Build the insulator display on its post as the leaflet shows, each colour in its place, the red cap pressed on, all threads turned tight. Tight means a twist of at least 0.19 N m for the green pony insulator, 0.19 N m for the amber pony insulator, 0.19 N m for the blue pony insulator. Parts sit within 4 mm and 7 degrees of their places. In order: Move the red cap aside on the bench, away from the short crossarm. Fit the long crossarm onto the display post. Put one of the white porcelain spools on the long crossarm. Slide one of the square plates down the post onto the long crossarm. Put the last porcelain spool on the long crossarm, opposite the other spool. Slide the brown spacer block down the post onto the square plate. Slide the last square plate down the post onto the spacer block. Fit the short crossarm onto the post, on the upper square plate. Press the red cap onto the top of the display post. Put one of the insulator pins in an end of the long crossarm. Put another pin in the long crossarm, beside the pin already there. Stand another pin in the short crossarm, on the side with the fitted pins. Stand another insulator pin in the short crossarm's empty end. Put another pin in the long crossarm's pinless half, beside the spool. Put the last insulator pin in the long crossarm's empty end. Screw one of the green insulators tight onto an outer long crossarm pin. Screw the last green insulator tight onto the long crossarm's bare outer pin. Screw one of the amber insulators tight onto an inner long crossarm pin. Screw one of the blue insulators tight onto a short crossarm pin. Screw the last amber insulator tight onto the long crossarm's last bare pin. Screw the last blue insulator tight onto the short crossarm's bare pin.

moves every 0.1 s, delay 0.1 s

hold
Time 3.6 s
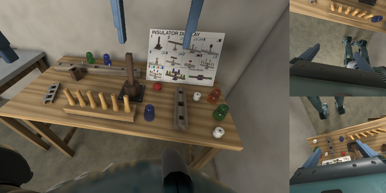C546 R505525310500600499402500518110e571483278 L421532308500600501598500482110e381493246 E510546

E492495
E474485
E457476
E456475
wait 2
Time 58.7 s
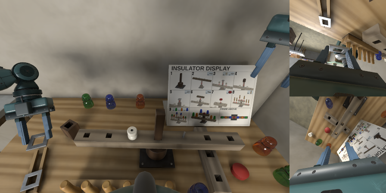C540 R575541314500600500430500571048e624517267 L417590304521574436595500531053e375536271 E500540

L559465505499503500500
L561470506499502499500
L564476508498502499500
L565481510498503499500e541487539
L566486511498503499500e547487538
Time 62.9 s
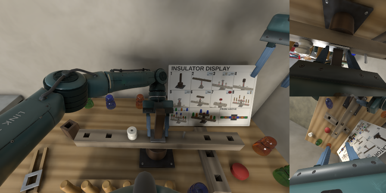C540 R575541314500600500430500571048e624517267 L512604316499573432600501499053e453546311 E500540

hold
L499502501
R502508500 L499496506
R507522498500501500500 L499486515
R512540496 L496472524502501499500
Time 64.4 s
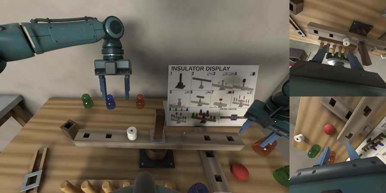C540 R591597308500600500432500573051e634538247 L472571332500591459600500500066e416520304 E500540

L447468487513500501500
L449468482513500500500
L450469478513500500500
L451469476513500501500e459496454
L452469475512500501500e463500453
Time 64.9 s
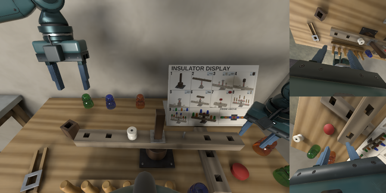C540 R591597308500600500432500573051e634538247 L445554324501598482600499500066e390513284 E500540

L457472477510500500500e470504458
L465478481508500500500
L477486488505500501500
L490493495502500501500
L498498499
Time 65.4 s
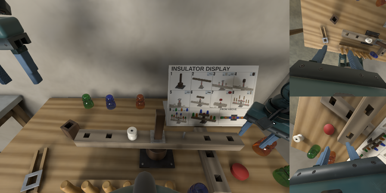C540 R591598308500600500432500573051e634538247 L425542314500600500600500500066e376516265 E500540

L501500500500500500500
hold
L500500500
B497498500
B490493500
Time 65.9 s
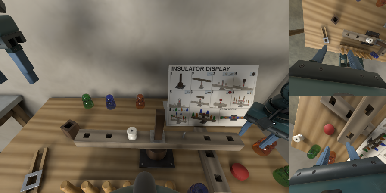C540 R591598308500600500432500573051e634538247 L425542314500600500600500500066e375516265 E500540

B479486500
B467478500
B458472500
B452468500
B449466500
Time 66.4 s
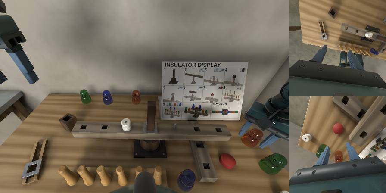C540 R591598308500600500432500573051e634538247 L425542314500600500600500500066e376516265 E500540

B449465500
B452467501
B457471501
B466477500
B476484500
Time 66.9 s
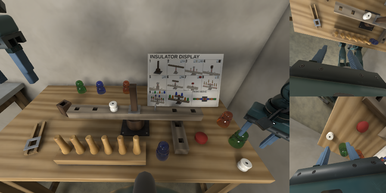C540 R591598308500600500432500573051e633538247 L425541314500600500600500500066e375516265 E500540

B488492500
hold
hold
hold
hold
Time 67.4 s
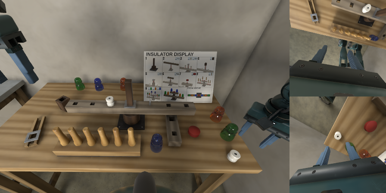C540 R591598308500600500432500573051e634538247 L425542314500600500600500500066e376516265 E500540

hold
hold
R500502500
R500512501
R499525502
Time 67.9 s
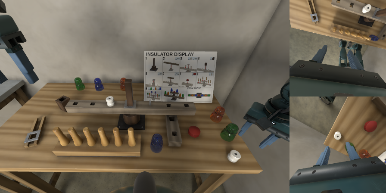C540 R591598308500600500432500573051e634538247 L425542314500600500600500500066e375516265 E500540

R499536502
R499541502
R499536502
R500527501
R500515500
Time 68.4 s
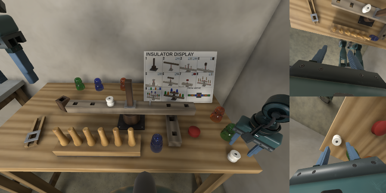C540 R591616309500600500432500573051e633540251 L425542314500600500600500500066e375516265 E500540

hold
hold
hold
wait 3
R500499501
hold
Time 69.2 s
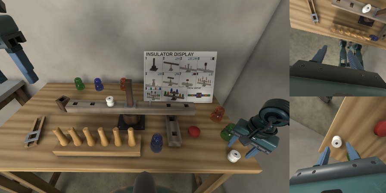C540 R591618309500600500432500573051e633541252 L425542314500600500600500500066e375516265 E500540

hold
hold
R499510497
R499519495
R500525496
R500525499
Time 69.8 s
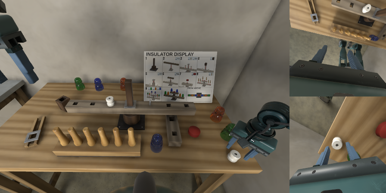C540 R591622309500600500432500573051e633541252 L425542314500600500600500500066e375516265 E500540

R500522499
R500516499
R500508500
hold
hold
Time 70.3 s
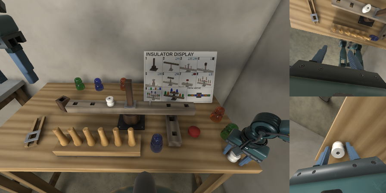C540 R591632308500600500432500573051e632543255 L425542314500600500600500500066e375516265 E500540

R500500500500500500496
hold
hold
R500500500500500500496
hold
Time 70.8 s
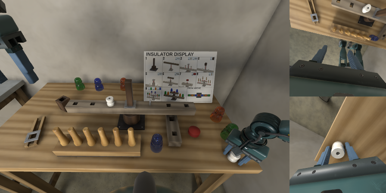C540 R591632308500600500432500573044e632543255 L425542314500600500600500500066e375516265 E500540

R500500500500500500496
hold
R500500500500500500496
hold
R500500500500500500496
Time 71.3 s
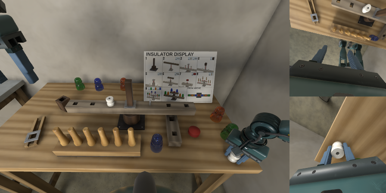C540 R591632308500600500432500573035e632543255 L425542314500600500600500500066e375516265 E500540

hold
R500500500500500500496
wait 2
R500486501
R496472503500499500500
R481466512500497500500e497490511 Le500500500
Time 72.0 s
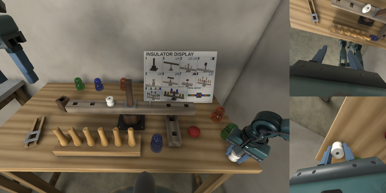C540 R591628308500600500432500573035e632543254 L425542314500600500600500500066e375516265 E500540

R464469522500495500500e489490533
R453473529500494500500e482490547
R450477531500493500500e476490551
R449479532500493500500
R449479532500493500500
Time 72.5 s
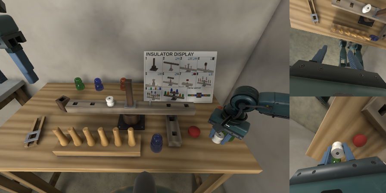C540 R571613321500600500425500566035e625538271 L425541314500600500600500500066e375516265 E500540

R448478532500493500500
R448478532501493501500
R449479532501493501500
R449479532501493500500e455491535
R449478532500493500500e451489532
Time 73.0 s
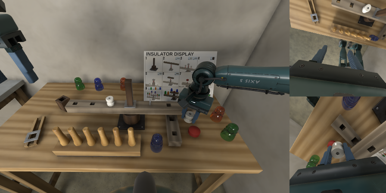C540 R544602338500600500417500556035e606534294 L425541314500600500600500500066e375516265 E500540

R449478531500493500500
R449479531501493500500
R449479532501493500500
R451480531501493500500
R456485527501494500500
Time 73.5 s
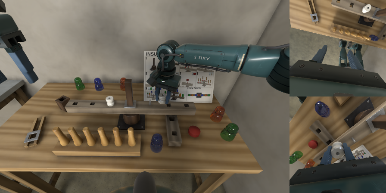C540 R517591354500600499411500545035e579530308 L425541314500600500600500500066e375516265 E500540

R472500518501496500500
R488514509
R499515503
hold
hold
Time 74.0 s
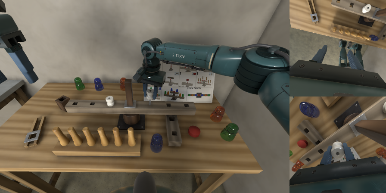C540 R507593360500600500409500541035e563532311 L425541314500600500600500500066e375516265 E500540

hold
R501504499
R501509498499500499500
R500511498
R500509499
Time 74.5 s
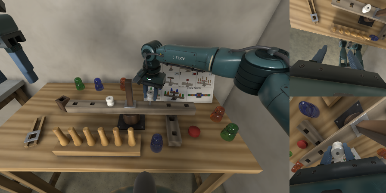C540 R507595360501600499409501541035e563533311 L425541314500600500600500500066e375516265 E500540

R500505500
hold
R500500500
hold
R500501500
R500507500
R500514500
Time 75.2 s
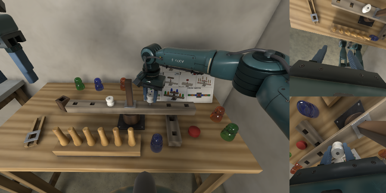C540 R507598360501600499409501541035e563535311 L425541314500600500600500500066e375516265 E500540

R500516500
R500514499
R500508499
hold
hold
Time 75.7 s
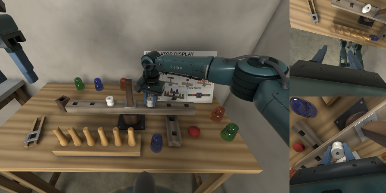C540 R507604360501600499409501541035e563538311 L425541314500600500600500500066e375516265 E500540

R500500500500500500513
hold
hold
hold
R500498500 L499501501500498500500
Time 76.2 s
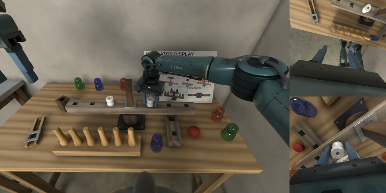C540 R507604360501600499409501541048e563538311 L425541314500600500600500500066e375516265 E500540

R500486500 L494509507502490499500
R502472499 L488518515505480497500
R511460493500504500500 L482526522507471495500
R524456484500508500500 L480529525507465493500
R536458477500512500500e544471488 L480529526507464492500
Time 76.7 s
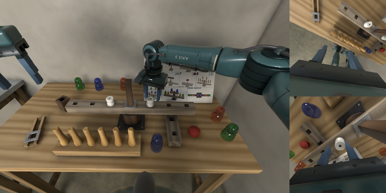C540 R510592358501600500410501544048e566533311 L420549320504600508595494530066e373520262 E500540

R543463472500514500500 L480528525506466491500
R546466469499516500500 L480527524506468491500
R546467469499516500500 L481527523505469491500
R546467469499516500500 L482525522504470490500
R546467469500515500500 L483524522504471489500
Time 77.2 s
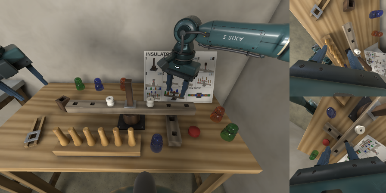C540 R532573343501600500424500565048e591521301 L409564333511597522559475577066e369529256 E500540

R546466469500515500500 L483523521504473489500
R546466469499516500500e538489463 L484523520503474489500e497505495
R546466469499516500500 L484522519503475489500e498504494
R546467469499516500500 L484521519503476488500
R546467469499516500500 L485521518502477488500
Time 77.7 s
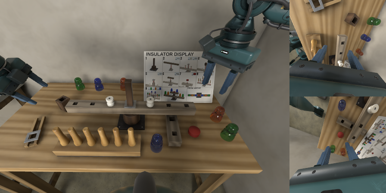C540 R556555327500600501445500584048e612515283 L401576344517592535512463592066e368532254 E500540

R544468471499515500500 L485520518501477488500
R537473476499512500500 L486519518501478487500
R528479481499509500500 L486519518501479487500
R516488490500506500500 L486519517501480487500
R506496496 L487519516501481487503
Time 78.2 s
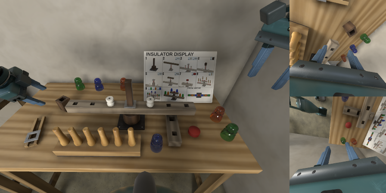C540 R574542314500600500464500593048e623516267 L393586353522587544467464587066e368535254 E500540

L487518516501481487500
L487518517500482487500
L487518516500482486500
L487518516500482486500
L487518516500482485500
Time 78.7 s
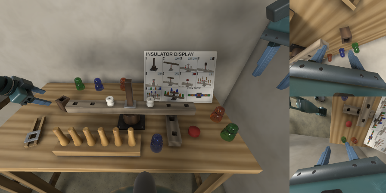C540 R575541314500600500466499594048e624517266 L386596361527581553432477570069e369538258 E500540

L487517516500483485500
L487518516499483485500
L489518517499485486500e506505516
L496520518500490490500e509506519
L502519517500495495500e509509519
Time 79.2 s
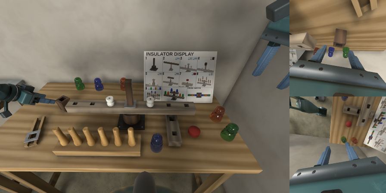C540 R575541314500600500466500594048e624516266 L380605370530574560412498547069e371541264 E500540

Re500497499 L504514510500498498500
hold
R500499500
L500500500
hold
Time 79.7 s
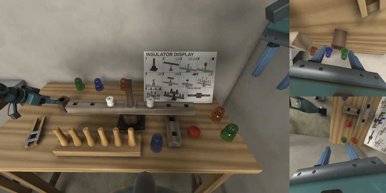C540 R575542314500600500466500594048e624516266 L381610373531573561410500544069e374544270 E500540

hold
hold
L500499501
hold
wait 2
L503509506
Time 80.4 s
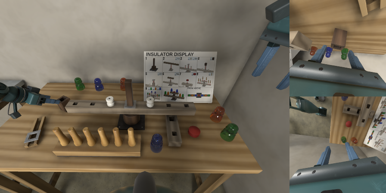C540 R575541314500600500466500594048e624516265 L381610374531573561410500544069e374544270 E500540

L507517513500501500500
L510523518
L509523519
L507519516
L505513511
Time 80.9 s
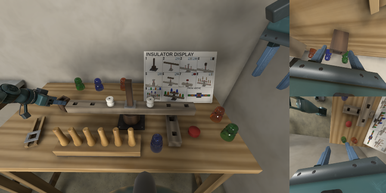C540 R575541314500600500466500594048e624516265 L384618380531573561411500545069e379549278 E500540

L503507506
hold
hold
L500500499500500500495
hold
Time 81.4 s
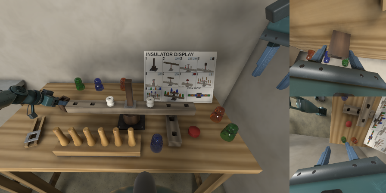C540 R575541314500600500466500594048e624516265 L386622383531573561411500545069e383552282 E500540

L500500500500500500495
hold
L500500500500500500495
hold
L500500500500500500495
